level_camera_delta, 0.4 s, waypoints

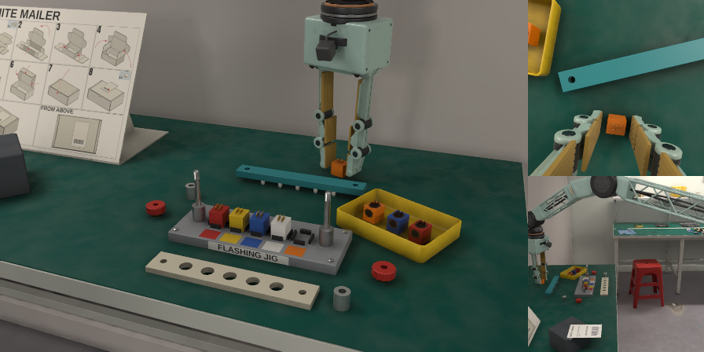R 133 381 901, 0 100 0, -74 0 67, 42. Camera 416, 0 42 91, 100 1 0

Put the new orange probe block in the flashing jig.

R500500500500500500479
